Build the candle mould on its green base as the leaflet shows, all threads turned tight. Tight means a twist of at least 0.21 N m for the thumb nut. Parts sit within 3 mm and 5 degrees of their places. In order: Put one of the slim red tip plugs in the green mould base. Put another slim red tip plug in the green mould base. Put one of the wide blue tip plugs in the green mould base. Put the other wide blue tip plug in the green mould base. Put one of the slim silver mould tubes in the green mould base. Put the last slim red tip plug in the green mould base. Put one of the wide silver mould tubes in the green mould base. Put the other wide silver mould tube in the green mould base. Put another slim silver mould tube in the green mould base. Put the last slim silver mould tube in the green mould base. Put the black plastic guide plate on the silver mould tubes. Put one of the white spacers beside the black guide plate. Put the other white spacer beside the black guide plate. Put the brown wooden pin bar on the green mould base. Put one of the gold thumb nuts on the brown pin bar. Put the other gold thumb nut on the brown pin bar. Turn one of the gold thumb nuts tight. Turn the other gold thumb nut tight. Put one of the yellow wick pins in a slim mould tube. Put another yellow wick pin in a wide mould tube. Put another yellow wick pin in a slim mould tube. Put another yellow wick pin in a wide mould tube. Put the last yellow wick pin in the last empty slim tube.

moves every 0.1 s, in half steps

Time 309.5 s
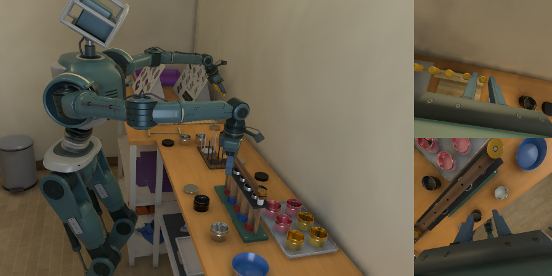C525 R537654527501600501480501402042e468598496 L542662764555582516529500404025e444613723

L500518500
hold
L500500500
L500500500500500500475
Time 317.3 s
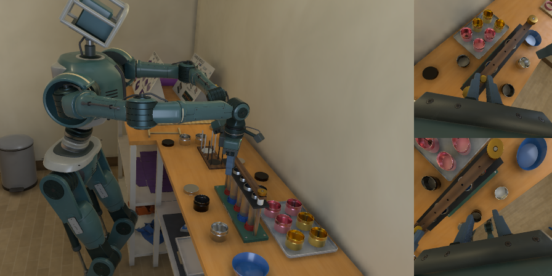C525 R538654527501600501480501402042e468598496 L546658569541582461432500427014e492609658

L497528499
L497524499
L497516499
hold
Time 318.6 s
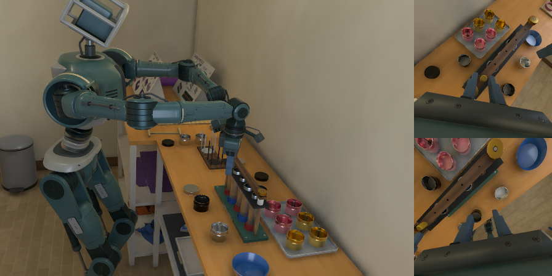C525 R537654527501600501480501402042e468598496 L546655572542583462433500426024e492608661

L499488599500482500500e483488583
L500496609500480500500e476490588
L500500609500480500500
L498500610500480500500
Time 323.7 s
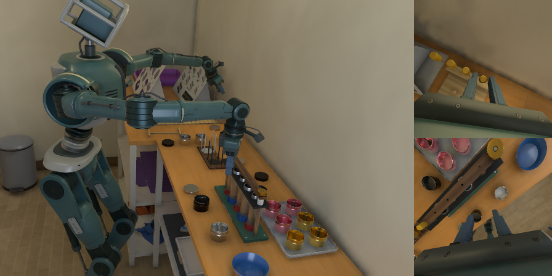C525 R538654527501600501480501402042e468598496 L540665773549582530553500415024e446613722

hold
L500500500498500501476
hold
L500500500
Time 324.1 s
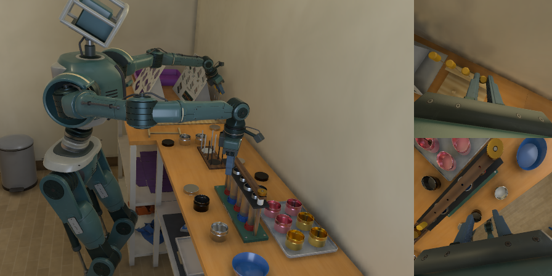C525 R538654527501600501480501402042e468598496 L540665773549582530552499415015e446613722

hold
R504500499 L500494500
R519500494 L500470500
R531498492 L500440500
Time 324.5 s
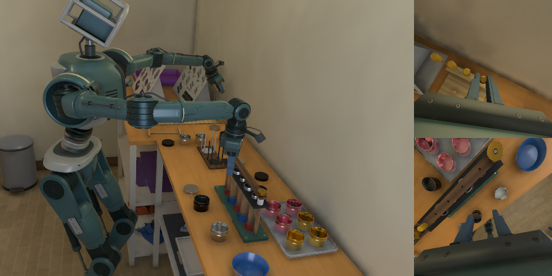C525 R539654526501600501480501402042e469598498 L540662773549582530552500415014e446612722

R522498495e511504520 L500414500e498472501
R508500497e504504507 L500398500
L496392495503504501500
L494392489503508501500
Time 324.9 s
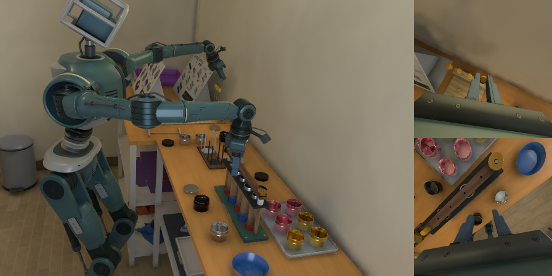C525 R542654525501600501480501402042e471599500 L539641772549582529551500414014e446606722

L492394484500512500500
L493402473500514500500
L497422446500516500500
L502444417500516500500
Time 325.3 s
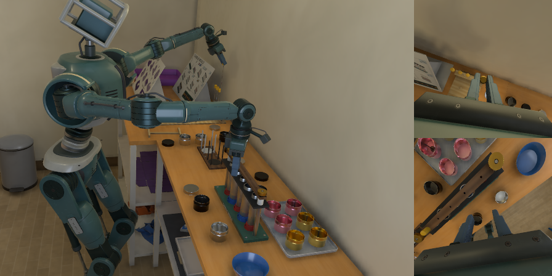C525 R542654525501600501480501402042e471599500 L538620765552582524541500409014e446601722

L504470402500514500500
L505490393500514500500
L507500393498514501500e483502506
L509502392498514501500
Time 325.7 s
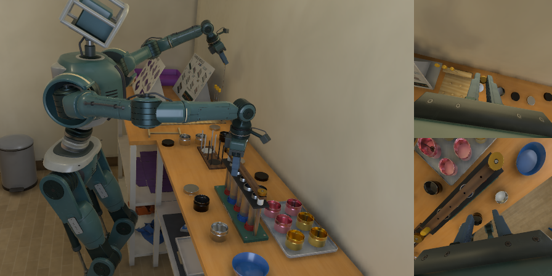C525 R542654525501600501480501402042e471599500 L539615742554582519532501405014e442602723

L508502390498514501500
L507502388498514501500
L507500388500516500500
L508500390500514500500
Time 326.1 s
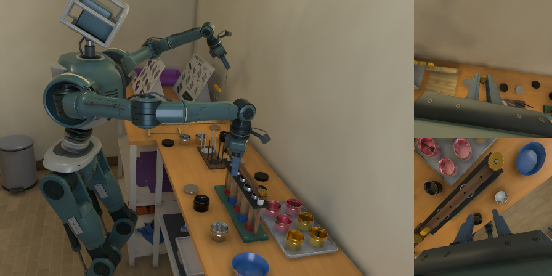C525 R542654525501600501480501402042e471599500 L541615717556582512521501402014e443602723

L507498393498514501500
L506498391498514501500e525482486
L506500391500514500500
L506498391500514500500
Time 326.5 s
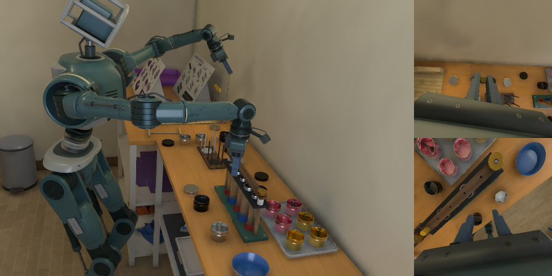C525 R542654525501600501480501402042e471599500 L543615693557582507511500401014e449599720

L506500391498514501500
L507500393498514501500
L508498390500514500500
L507496393500514500500
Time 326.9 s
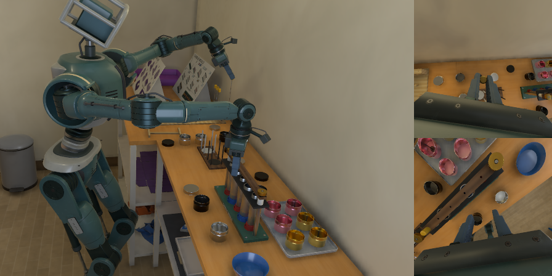C525 R542654525501600501480501402042e471599500 L544614669557582500500500400014e459596713

L506498391500514500500e544478460
L506498391499514498500e544474454
L507498393499514498500
L506498391500514500500
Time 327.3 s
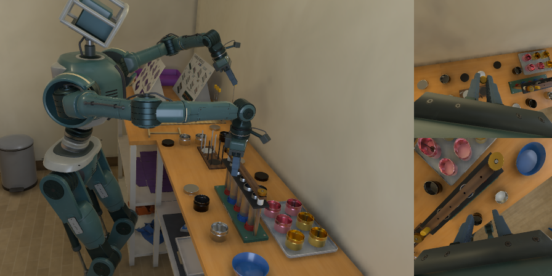C525 R542654525501600501480501402042e471599500 L546614644557582494490500401014e469591703

L508498390500514500500
L507498393500514500500
L507498393499514498500e537484433
L507498393499514498500e533482428
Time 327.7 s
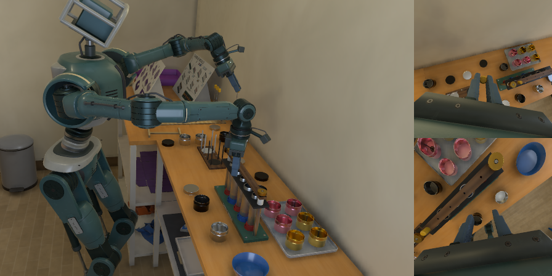C525 R542654525501600501480501402042e471599500 L548614620556582488479500402014e479588688

L506498391500514500500e531484422
L505498393498514501500
L505498393498514501500
L506498391500514500500
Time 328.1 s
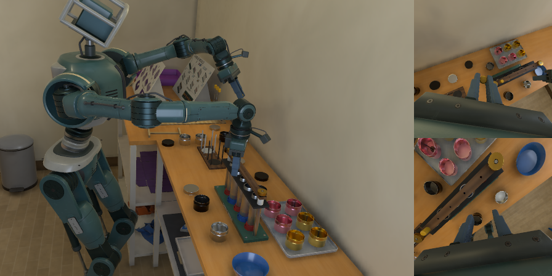C525 R542654525501600501480501402042e471599500 L549613596554582482469500405014e486586670

L506498391499514498500
L505498389499514498500e507496407
L506498391499514498500e501494401
L505496395499514498500
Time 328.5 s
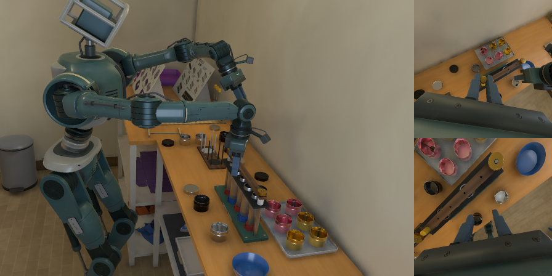C525 R542654525501600501480501402042e471599500 L551613571552582477459500409014e488585648

L503496408500512500500
L503498427500508500500
L502500461499504498500
hold
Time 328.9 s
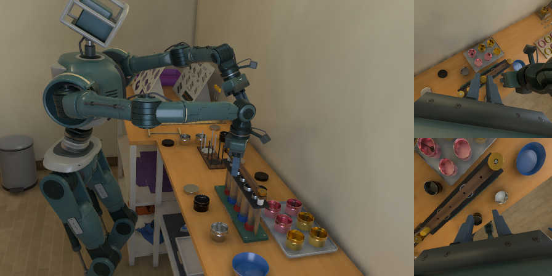C525 R542654525501600501480501402042e471599500 L551613555550582474453500412014e486586632

L501498502
hold
L500502500
L499516498
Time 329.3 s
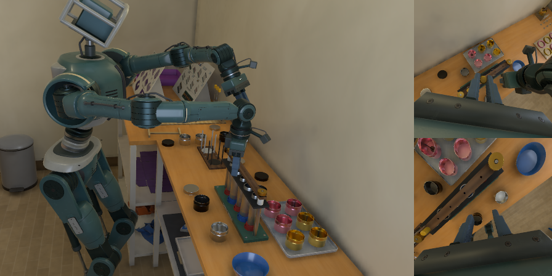C525 R542654525501600501480501402042e471599500 L551613555550582473453500412014e486586632

L499530498501500502500
L497536499
L497534499501500502500
L498520501
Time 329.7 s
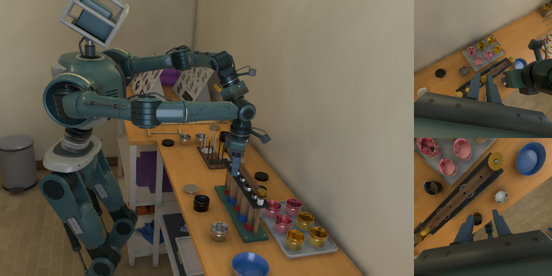C525 R542654525501600501480501402042e471599500 L551620555549583474453500412014e487590633

hold
L500500500
hold
hold
L499508504498500501500
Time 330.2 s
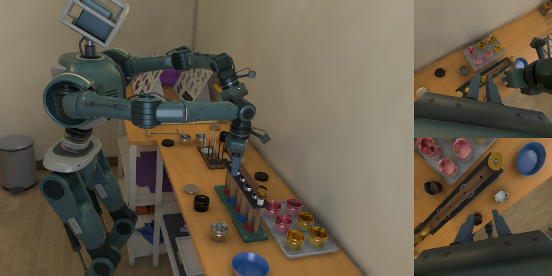C525 R542654525501600501480501402042e471599500 L551621555549583473453500412014e488590634

L498514507496500501500
L497516505
L498516501e501500508
hold
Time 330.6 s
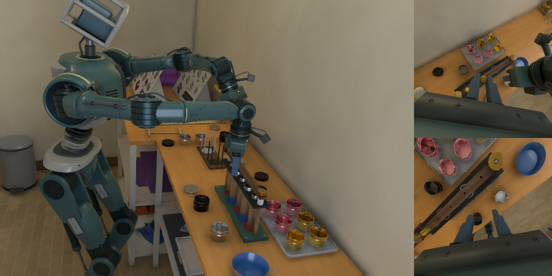C525 R542654525501600501480501402042e471599500 L550625556549583472453498412014e489592636

L500502500
hold
hold
L500524500
L500552500
